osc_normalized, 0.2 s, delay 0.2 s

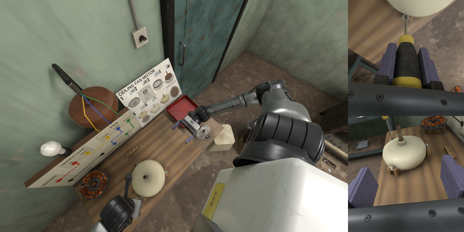R 277 -254 1000, 26 96 -9, 96 -26 0, 94. L 288 118 1023, 0 0 -100, -91 -42 0, 29. Base. Camera 193 -52 1674, 23 -37 -90, -85 -53 0

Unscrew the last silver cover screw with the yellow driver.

[0.000, 0.000, 0.000, 0.000, 0.000, 0.000, -0.99, 0.001, 0.003, 0.001, 0.000, -0.002, -0.691, 1.00, 0.000, 0.000, 0.000]
